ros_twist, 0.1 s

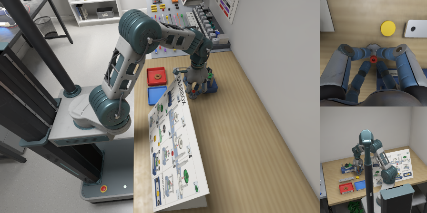R 562 112 898, 0 0 -100, 70 71 0, 25, tips 0 -22 158, 22 0 158, 0 22 158, -22 0 158. Base. Camera 372 -467 1553, 1 61 -80, 99 -9 -5

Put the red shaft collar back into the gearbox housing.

twist: {linear: {x: 0.000, y: 0.000, z: 0.000}, angular: {x: 0.00, y: 0.00, z: 0.00}}
gripper: {position: 0.014}
thumb: {thumb_x: 0.000, thumb_y: 0.000, thumb_z: 0.000}
index: {index_x: 0.000, index_y: 0.000, index_z: 0.000}
middle: {middle_x: 0.000, middle_y: -0.009, middle_z: 0.001}
ring: {ring_x: 0.000, ring_y: 0.000, ring_z: 0.000}
cmd_vel: {linear: {x: 0.000, y: 0.000}, angular: {z: 0.00}}
